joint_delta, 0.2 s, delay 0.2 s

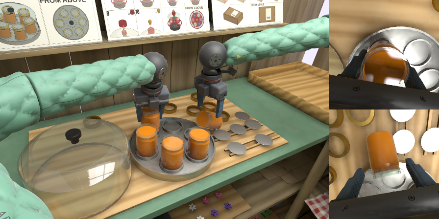R joints 117 37 -115 109 -76 82 -35, 736 -143 121, 2 -11 -99, -99 -17 0, 82. L joints 105 35 -102 104 91 -78 59, 797 70 107, 20 -3 -98, -18 -98 0, 66. Torso joints 497. Base. Camera 191 332 559, 75 -39 -54, -45 -89 3

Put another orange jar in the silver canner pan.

R474491471505458477517500 L489501495502487509504491 B500500500
